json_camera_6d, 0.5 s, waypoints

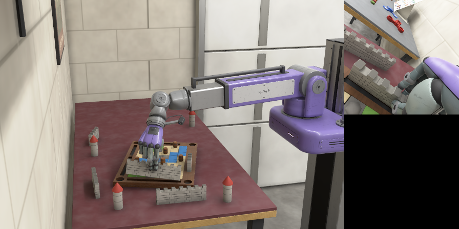R -62 173 1376, -9 98 16, -13 14 -98, 9, tips 15 34 122, 24 57 122, 6 58 123, -8 28 64, -17 31 56. Base. Camera 672, -1 -95 -32
{"arm": {"position": [-0.062, 0.173, 1.376], "rotation": [0.987, 0.109, -0.119, -0.135, 0.143, -0.981], "gripper": 0.009, "thumb": [0.015, 0.034, 0.122], "index": [0.024, 0.057, 0.122], "middle": [0.006, 0.058, 0.123], "ring": [-0.008, 0.028, 0.064], "little": [-0.017, 0.031, 0.056]}, "base": [0.000, 0.000, 0.000]}

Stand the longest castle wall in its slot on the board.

{"arm": {"position": [-0.063, 0.179, 1.377], "rotation": [0.987, 0.104, -0.121, -0.136, 0.155, -0.979], "gripper": 0.000, "thumb": [0.018, 0.055, 0.113], "index": [0.021, 0.049, 0.119], "middle": [0.006, 0.048, 0.118], "ring": [-0.008, 0.028, 0.063], "little": [-0.016, 0.030, 0.057]}, "base": [0.000, 0.000, 0.000]}
